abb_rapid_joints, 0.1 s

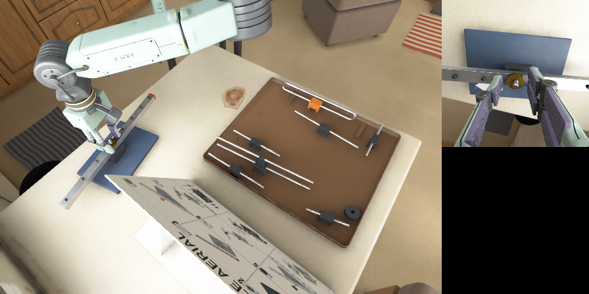R joints -7 104 95 105 78 82 -151, 571 -350 88, 0 1 -100, 81 -59 0, 37. Torso joints 617. Base. Camera 1043 -150 671, -53 10 -84, 26 97 -4
MoveAbsJ [-7.0,104.1,95.3,105.2,77.7,81.7,-150.8], vmax, fine, tool0;
g_MoveTo 37.3;
Set_torso [617.0];
Set_base [0.0,0.0,0.0];

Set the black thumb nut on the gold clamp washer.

MoveAbsJ [-8.5,106.0,92.8,105.0,75.2,83.6,-149.1], vmax, fine, tool0;
Set_base [-0.1,0.1,0.0];
